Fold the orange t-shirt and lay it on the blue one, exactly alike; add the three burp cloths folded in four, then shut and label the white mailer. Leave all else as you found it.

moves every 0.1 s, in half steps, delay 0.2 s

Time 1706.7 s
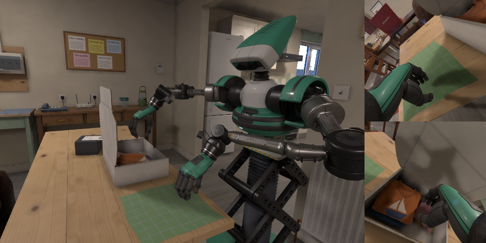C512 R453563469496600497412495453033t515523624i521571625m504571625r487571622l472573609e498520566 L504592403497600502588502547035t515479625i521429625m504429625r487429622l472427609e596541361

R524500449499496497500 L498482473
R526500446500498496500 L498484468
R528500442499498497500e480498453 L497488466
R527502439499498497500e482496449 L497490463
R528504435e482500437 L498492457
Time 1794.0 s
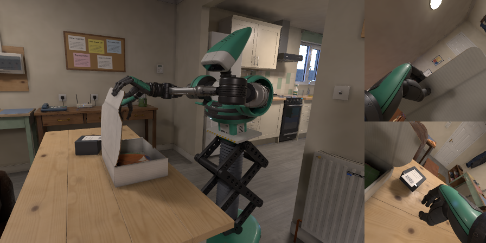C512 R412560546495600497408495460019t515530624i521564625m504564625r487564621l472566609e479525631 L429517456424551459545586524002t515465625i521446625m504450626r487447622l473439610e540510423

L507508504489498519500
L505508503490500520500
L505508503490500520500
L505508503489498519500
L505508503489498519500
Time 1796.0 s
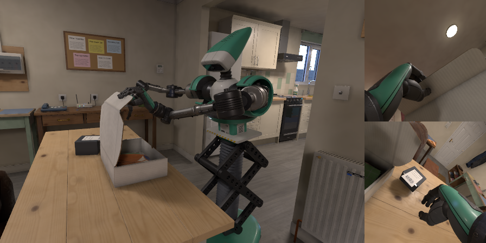C512 R412560546495600497408495460019t515530624i521564625m504564625r487564621l472566609e479525631 L434521459412509453508600504003t515465625i521445626m503450626r487447622l473439609e538521424

L503506502498500503500
L503508502
L504510500500500504500
L503512502499500506500
L502514501
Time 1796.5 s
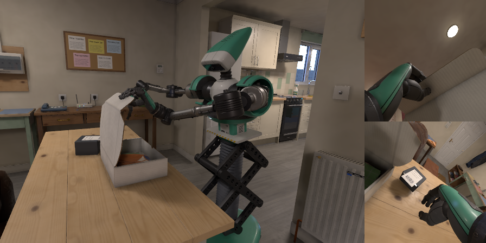C512 R412560546495600497408494460019t515530624i521564625m504564625r487564621l472566609e479525631 L435521459412508453507600504001t515464625i521446625m503449626r487447622l473440609e538521424

L503516499498500503500
L503518499497500505500t503490497m501506497r501503499l500501500
L500520500497500505500
L498520499498500503500
L498520499498500503500
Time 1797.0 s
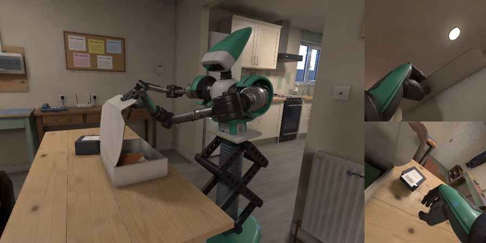C512 R412560546495600497408494460019t515530624i521564625m504564625r487564621l472566609e479525631 L436524460412503452502600502000t515463624i521447625m503448626r487446622l473440609e537524425

L497520498t502493497m501508495l499501500
L497522498500500500500e494504506
L497522498500500500500
L495520497
L495520497
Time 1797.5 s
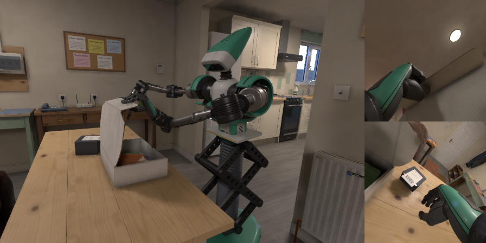C512 R412559546495600497408494460019t515530624i521564625m504564625r487564621l472566609e479525631 L437527460412499452499600500000t515462624i521448625m504448626r487447622l472441609e536525426

L495518497
L495516497
L497514498
hold
L497508498500500500500
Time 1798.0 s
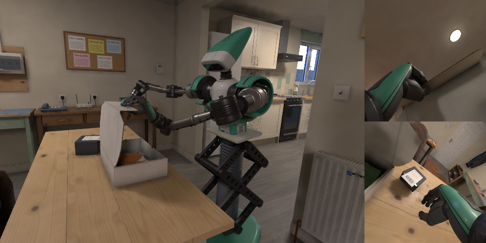C512 R412560546495600497408494460019t515530624i521564625m504564625r487564621l472566609e479525631 L436529460412499452499600500000t515462624i521448625m504448625r488448622l472442609e536527427

hold
Lt501493498i500506497l500501500
hold
hold
Lt501493498l500501500
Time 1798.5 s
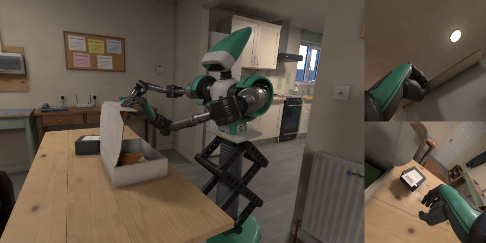C512 R412560546495600497408494460019t515530624i521564625m504564625r487564621l472566609e479525631 L436530460412498452498600500000t515463624i521449624m504449625r488448622l472442609e536527427

L498504499t500497499i500502499m500504498r500501500
L498502499t500501500i500500501m500499500r500499500l500499500
L498500499i500499500l500498500
L498498499t500502500i500499500m500498500r500498500l500497500
L498496499t500503500i500499499m500499499r500498500l500497500
L498496499t500504500i500498499m500498499r500497499l500496500
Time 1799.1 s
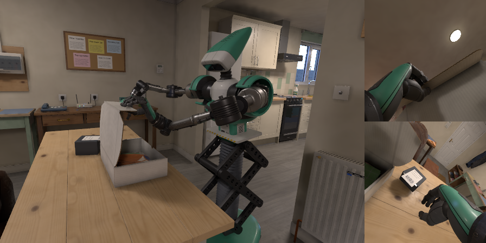C512 R412560546495600497408495460019t515530624i521564625m504564625r487564621l472566609e479525631 L436529460412498452498600500002t515463624i521447625m503446626r487446622l472442609e536527427

L503496499t500509500i500490499m500490499r499485501l500492500
L508496502t500513500i500484499m500483499r499479500l500491500
L513496506t500510500i499482499m501483498r501484499l500491500
L517496510m501489499r501495499l499493500
L526496516i500498501m501498501r501502499l500495500e502492497
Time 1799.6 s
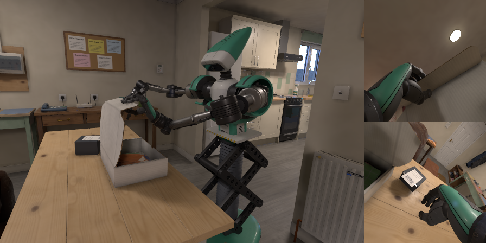C512 R412560546495600497408495460019t515530624i521564625m504564625r487564621l472566609e479525631 L436528460412499452499600500022t515472624i521436625m503435625r487432623l472433609e536526426

L532498517i500503501m500503501r500503500
L535500516i500505501m500504501
L536502515r500502500l500501500
L523502509r500502500
Lr500501500
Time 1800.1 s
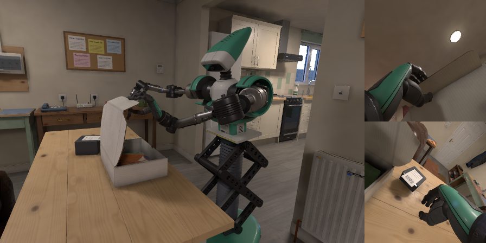C512 R412560546495600497408495460019t515530624i521564625m504564625r487564621l472566609e479525631 L443528463412499453499600500036t515478624i521427625m504427625r488427622l472425609e538525425

L500498500
L500498500
Rt500497500i500503500m500503500r500503500l500503500 L503498499503500499500
R498496499494500499500t500493500i500507500m500507500r500507500l500508500 L509500494507502500500
R495492497489502498500m500507500r500507500l500507500 L514502485512506500500
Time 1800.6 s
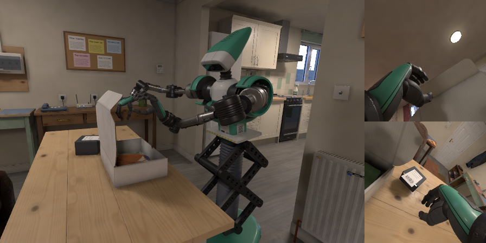C512 R412560546495600497408495460019t515530624i521564625m504564625r487564621l472566609e479525631 L446528465412499452499600500034t515478624i521429625m504429625r488429622l472426609e539526424

R492490498488504497500 L517502480515506498500
R490490497485502498500 L519502476515506498500e528494482
R490490497485502498500 L519502476515508498500
R490490497483504497500 L519500476518508497500
R490490494483504497500 L521502473520508498500
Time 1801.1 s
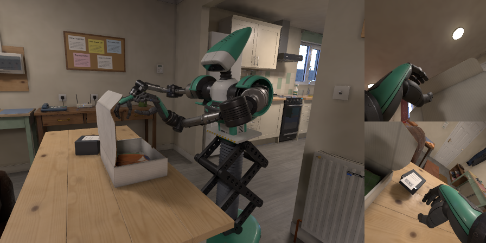C512 R410558545497599488408492462033t515523624i521571625m504571625r487571621l472573609e480524632 L450529461410505456501599511034t515478624i521429625m504429625r488429622l472426609e544526420

R490490494483502497500 L520504470520508498500
R488490493481502496500 L520504468523510497500
R488490493479504496500 L520504468523510497500e547492480
R488488493479504496500 L521504466523510497500e548490482
R488488493479504496500 L521504466523510497500e553492483
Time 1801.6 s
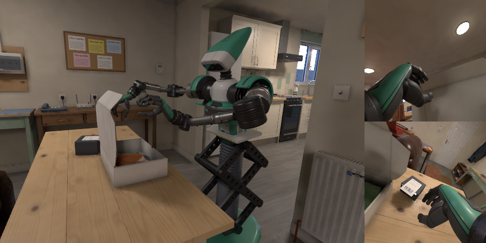C512 R407555543499596472407490466033t515523624i521571625m504571625r487572621l472573609e481524633 L455530453407515466505596529034t515478624i521429625m504429625r488429622l472426609e555526414

R486490492479504496500 L520504463525510497500e556494485
R486492492479504496500 L521506461525510497500e560492485
R486492492477504495500 L520508459525510497500
R487492490477504495500 L520508456525512497500
R486490489477504495500 L518508455525512497500
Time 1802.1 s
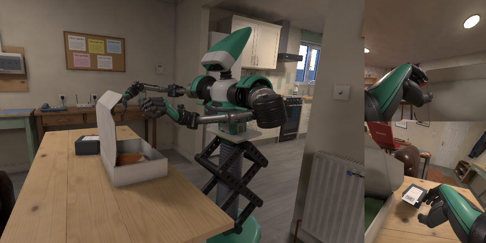C512 R404552540501588453405486472033t515523624i521571625m504571625r487572621l472573609e482524633 L460532444405524480512586549034t515478624i521429625m504429625r488429622l472426609e570523410

R486492489477504495500 L516510451526512495500
R487492490477504495500 L512512449528512496500
R487494490477506495500 L512510446527510498500
R487494487477506495500 L509510447525510497500
R486494485477504495500 L508510449525512497500
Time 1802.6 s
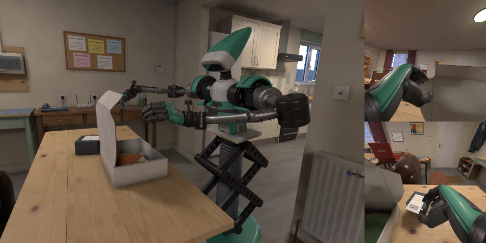C512 R400550537503577437404485478033t515523624i521571625m504571625r487572621l472573609e482525633 L464534433405530496521573565034t515478624i521429625m504429625r488429622l472426609e587522408

R486494485477504495500 L505510449525512497500
R486496485477504495500 L502512450525510497500
R486494485477504495500 L500512453526510495500
R485496482479504496500 L498510457525510497500
R484496481479504496500 L496510460524510498500
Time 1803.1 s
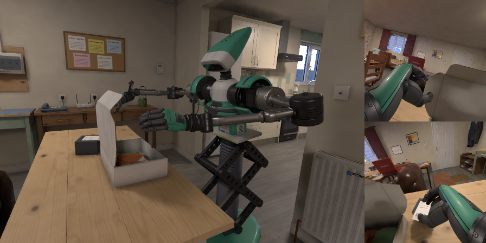C512 R396547532503560420402485486033t515523624i521571625m504571625r487572621l472573609e481528632 L466538418407532516532552579034t515478624i521429625m504429625r488429622l472426609e598521410

R484496481479504496500 L492512463524510496500
R484496481479504496500 L488510462524510496500
R483496478479504496500 L483510462523510497500
R482496475481504496500 L481510463520508498500
R483498474483504497500 L478508463520508498500
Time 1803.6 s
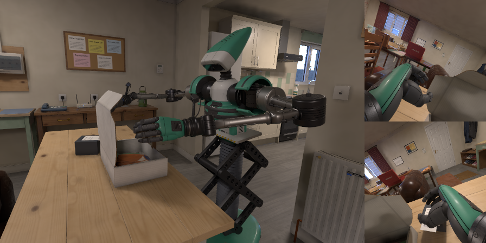C512 R392546526502542409401486492033t515523624i521571625m504571625r487572621l472573609e479533628 L464541408410530533542531585034t515478624i521429625m504429625r488429622l472426609e600523410

R483498474483504497500 L475508468520508498500
R484500472483502497500 L473508475518508497500
R485500470488502497500 L473506483513506498500
R486502468494502499500 L470506491505502499500
R490502466e483498474 L465506500503500499500e466514498
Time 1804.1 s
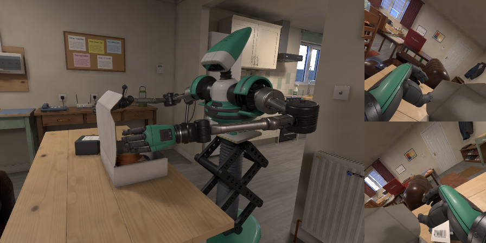C512 R387544519500527404401489497033t515523624i521571625m504571625r487572621l472573609e475540621 L457543399415525546550513586034t515478624i521429625m504429625r488429622l472426609e593527409

R493502465e484496476 L465506507
R495500478e490498485 L480506506
Re497502493
L500498500
hold
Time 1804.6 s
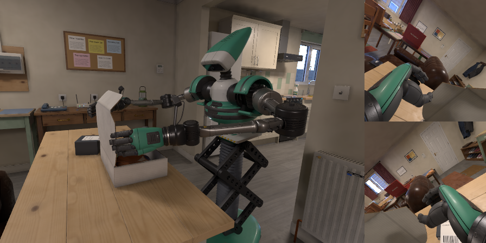C512 R384545510500524403401489498033t515523624i521571625m504571625r487572621l472573609e471541614 L449545399415524548551510585034t515478624i521429625m504429625r488429622l472426609e585530409

hold
hold
hold
hold
L503500499
hold
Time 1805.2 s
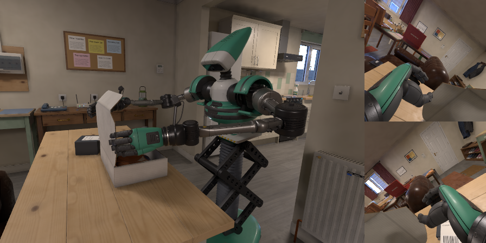C512 R384545510499524403401489498033t515523624i521571625m504571625r487572621l472573609e471541614 L449545399415524548551510585034t515478624i521429625m504429625r488429622l472426609e585530409

L500500500
hold
R502500497 L496498502
R508498491 L493494508
R512494484e495482501 L487490513
R514494481e493478500 L485488517
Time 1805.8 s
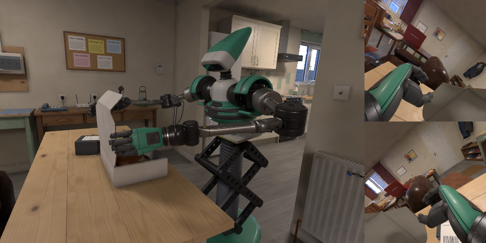C512 R384545510499524403401489498033t515523624i521571625m504571625r487572621l472573609e471541614 L449545399415524548551511585034t515478624i521429625m504429625r488429622l472426609e585530409

R515494476499500502500e492482498 L485490521
R516498474e494494494 L484496523e489514503
R517498473e499512490 L484496523499500502500e489518503
R517498473 L485498524e489512503
R516500477 L487498525e487508502
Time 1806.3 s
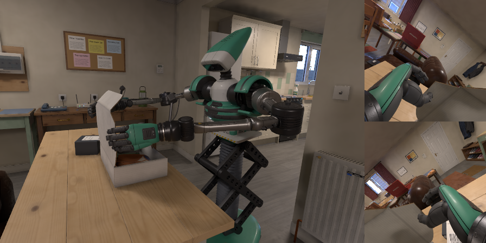C512 R388544504499523403401488498033t515523624i521571625m504571625r487572621l472573609e470537614 L445543404415523548551511585034t515478624i521429625m504429625r488429622l472426609e582530409

R514498481 L488498523e490506501
R508498486 L492498514e493504500
L497498505e497500501
hold
hold
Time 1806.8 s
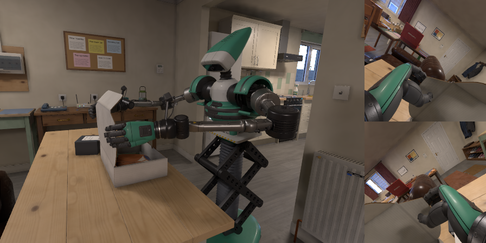C512 R391544499499523403401488498033t515523624i521571625m504571625r487572621l472573609e470544610 L441543410415523547551511585034t515478624i521429625m504429625r488429622l472426609e579532410

hold
hold
Rt500503500i500497500m500497500r500498500l500497500 Lt500499500i500502500m500503500r500503500l500503500
Rt500505500i500495500m500495500r500495500l500495500 Lt500496500i500504500m500505500r500505500l500505500
Ri500495500l500495500 Li500504500m500505500r500505500
Rt500504500i500495500m500495500r500495500l500495500 Li500504500m500505500r500505500l500505500
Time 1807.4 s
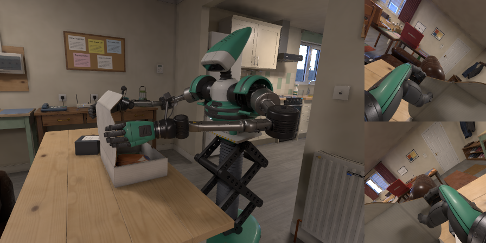C512 R391544498499523403401488498033t515523624i521571625m504571625r487572621l472573609e470543610 L441543410415523548551511585034t515478624i521429625m504429625r488429622l472426609e579532410

Rt500504500i500495500m500495500r500495500l500495500 Lt500497500i500504500m500505500r500505500l500505500
Rt500504500i500495500m500495500r500495500l500495500 Li500504500m500505500r500505500l500506500
Rt500504500i500495500m500495500r500495500l500495500 Lt500497500i500504500m500505500r500505500l500506500
Rt500504500i500494500m500495500r500495500l500495500 Lt500497500i500504500m500505500r500505500l500506500
Rt500504500i500494500m500495500r500495500l501494500 Lt500497500i500504500m500505500r500505500l500506500
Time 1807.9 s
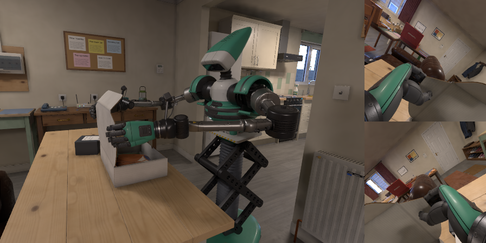C512 R391544498499523403401488498017t515530624i521562626m504563625r487563621l472565609e470543610 L441543410415523548551511585021t515473624i521436625m504438625r488437622l472435610e579532410

Rt500504500i500494500m500495500r500495500l501494500 Lt500496500i500505500m500505500r500505500l500506500
Rt500504500i500494500m500495500r500495500l500494500 Lt500496500i500505500m500505500r500505500l500506500
Rt500504500i500494500m500495500r500495500l500495500 Lt500496500i500505500m500505500r500505500l500505500
Rt500501500i500498499m500499500r500494500l500496500 Lt500496501i500505500m500505500r500504500l501500499
Rt500506498i500496498m500500499r500494500l500496500 Lt500496500i500505500
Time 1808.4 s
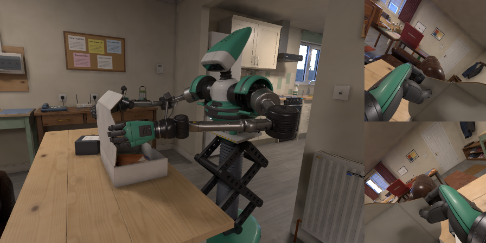C512 R391544498499523403401488498005t515535625i521555626m504555625r487556622l473556609e470543610 L441543410415523547551511585010t515468624i521442625m504445626r488445622l472443610e579532410

Rt501511496i500495497m500500499r500496500 Lt500498499i500501499m500501499l501502499
Rt501513495i500495498m500499499r501497499l501499500 Lt500495498i500502499m500501499r500502499l500499500
Rt501512496r501496498l501498499 Lt501493497i500502498m500501498r500502499
R500500500t501512496m500498499 Li500502499m500502499l500499500
Lt501492498i500502499
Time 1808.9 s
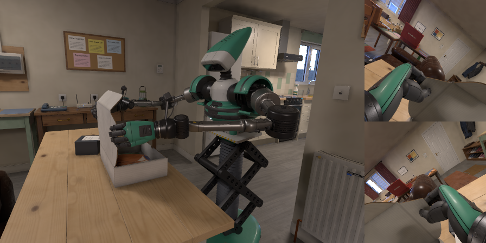C512 R391544498499524403401488498002t515536624i521552625m504553625r487552623l472552610e470543610 L441543410415523548551511585003t515466624i521447625m504449625r487448622l473445609e579532410

Rl501499500 Li500503499m500503499r501503499
Lt500492498
Lt500491498i500504499m500504499
hold
hold
Lt501490497i499504499m501504498
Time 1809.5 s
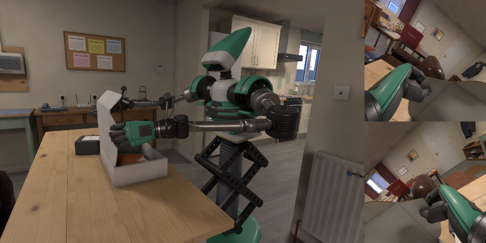C512 R391544498499524403401488498001t516536624i521552625m504552624r487551622l472551609e470543610 L441543410415523548551511585001t515464624i521448624m504449625r488448622l472444609e579532410

Rr501496498
hold
hold
hold
Rt500511497
hold
Ri499497499
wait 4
R505500496499504497500 L501500503498492499500
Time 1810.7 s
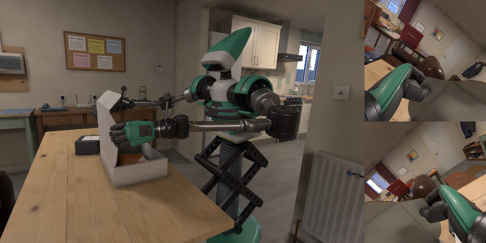C512 R391544498499524403401488498001t516536624i521552625m504552624r488551622l472551609e470543610 L441543410415523548551511585000t515464624i520448625m504450625r488448622l473444609e579532410

R508500495498516499500 L503500507498480499500
R511498497498524499500 L506500509500476500500e502534508
R512498500498526499500 L507500511500476500500e499536509
R513498501500526500500 L507500511500474500500t501491497i500505498e493526508
R514498499500528500500r501495497 L506500513500472500500
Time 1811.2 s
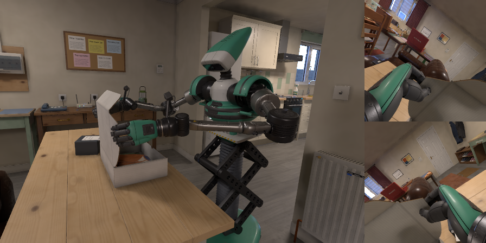C512 R392544499488524404401489510001t515537624i521552625m504552624r488551622l472551610e474553607 L442543410410524536539512591000t515464624i520448625m504450625r488448622l473444609e579535411

R514498499497528501500 L507500516498472499500
R516498500497528501500 L507498516500472500500
R517498499500528500500 L507498516500472500500
R515498498500530500500 L507500516497472501500
R515498498497530501500 L505498515497472501500
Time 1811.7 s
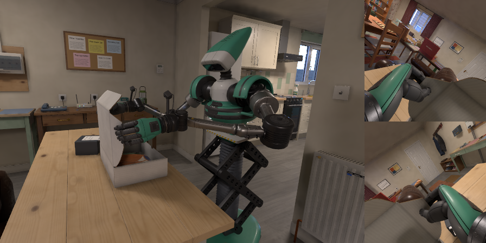C512 R395544500464524410407488534001t515536624i521552625m504552624r488552622l472551610e482568598 L445543412404524512515512598000t515464624i521448625m504450625r488448622l472444609e577541412

R515498498497528501500 L504498516500472500500
R515498495500528500500e516520454 L504498516500472500500e459514513
R515498495500528500500 L504498516500472500500e457512514
R515498495500528500500 L502498515500472500500
R515496495500528500500 L502498515498472499500
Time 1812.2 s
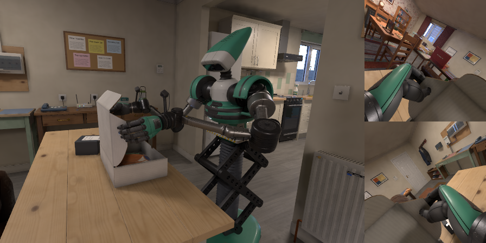C512 R398544500442524422418487556001t515536624i521552625m504552624r488552622l472551610e488576586 L446543415404525487490513599000t516464624i521448625m504450625r488448622l473444609e568546416

R515496495499530502500 L501498517498472499500
R516498493499530502500 L501498517499470502500
R511498493498522499500 L502498513499478502500
R504496498498510499500 L500498507500490500500
R503496499 Lt500492498m500503499
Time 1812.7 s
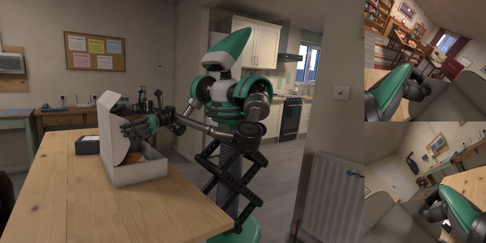C512 R401544499425524439435487575001t515536624i521552625m504552624r488552622l472551610e491579573 L447543419410524464466513593000t515464624i521449625m504450625r488448622l473444609e556550422

L500498500t500494499i500504499m500502499
Li500503499
Ri500497499r500496498l502498499
R503498499498502499500e495494501 L501498503
R507496500499504497500e489492503 L503498507503498499500
R510496499499502495500r501495497e489492503 L503498511505500499500
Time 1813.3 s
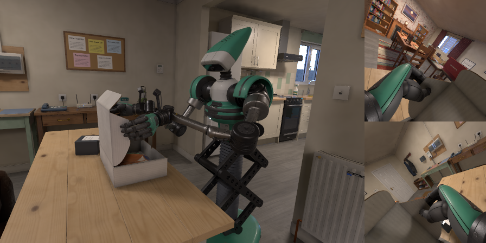C512 R402544499423524440437487576001t515536624i521552625m504552624r488552622l472551610e492579571 L447542419411525462464513592001t515465625i521448625m504449626r488448622l473444609e554551423

R512498496495498492500l502499499e492496502 L502498513507502500500
R510496495495498492500e494496499 L500498512509502501500
R510498495495498492500t501511496m500498499l501500500 L499500513509502501500t501493498i499505498m500504498
R510498492492498493500i500496499 L497498512511502502500t501492497r500504498e497512510
R510498492492498493500 L497498512511504502500e497518512
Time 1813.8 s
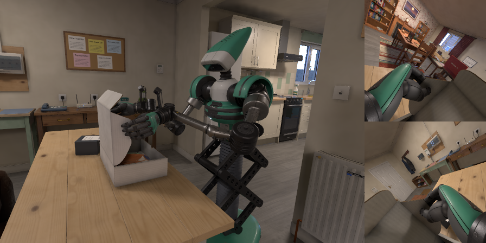C512 R404543498425527440436492577000t515537624i521552625m504553624r487552622l473551609e489577572 L448542421411527464465508593000t515464624i521448625m504449626r488448622l473444609e554551423

R510498492492496493500m500497499 L496500514510504503500t501491497i500506498m500506498e498516511
R510498492492496493500t500509497e497498498 L496500514510504503500
R508500491492498493500r501496498e490494501 L496500514508502502500
R508500491494500494500e488492500 L494500513507500504500e493512512
R508500491494500494500e493494496 L495500511507500504500e492518516
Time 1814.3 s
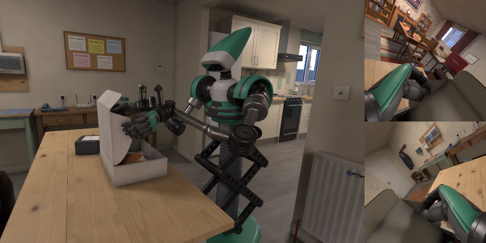C512 R406543496428528437434500575000t515538624i521552626m504552624r487551621l473551609e490577571 L447542424409528469467499594000t515464624i521450625m503450626r487449622l473444609e553554426

R506498490493500496500 L495498511505500503500e492518516
R506498490495500497500 L497498510505500503500e492514514
R505500491497500498500 L496498507t501490497r500501500
L497500505
L497500505502500501500
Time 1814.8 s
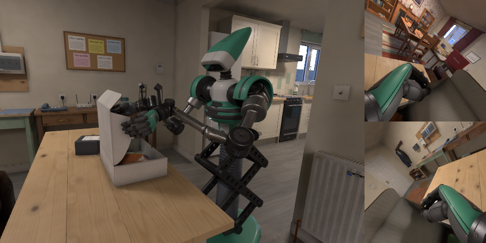C512 R407543494429527435435507575000t515538624i521552626m504552624r488551621l473551609e488576570 L446542426409527470467494594000t515464624i521450624m503450626r487450621l473444609e551557429

hold
hold
L501498503
R504500498
R509500501497498501500t501510497r501498499l499500500 L504502505499502502500e506510506
R511502505 L508504510498502503500e509516508
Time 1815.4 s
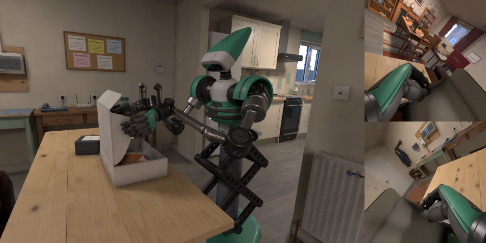C512 R408543494429527435435508575000t515538624i521552626m504552624r488551621l473551609e488576569 L446542426409527470466492594000t515464624i521450624m503450626r487450621l473444609e551558430

R511504505498500503500 L510502511e509516508
R511504502 L508504510500500504500e508514507
R511504502 L506504509e508512507
R511504505497498501500 L508504510499502502500e508512507
R511506505 L508506510499502502500e509512505
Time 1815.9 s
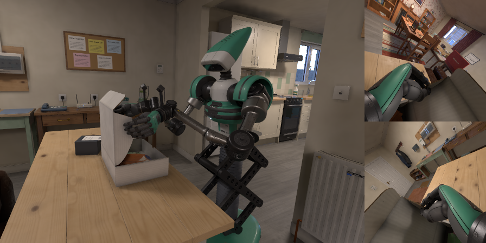C512 R410544495428525435435508575000t515538624i521553626m504552624r488552621l472551609e490578571 L448543428408525469467493594000t515464624i521450624m503450626r487450621l473444609e553561431

R511506505499498502500 L509506508e509512505
R511506502498500503500 L508506507499500502500m501506497e509512505
R511506502 L506506509498500503500e509510505
R511508502499498502500 L506508509e509510505
R511508505 L509508508499502502500e510510503
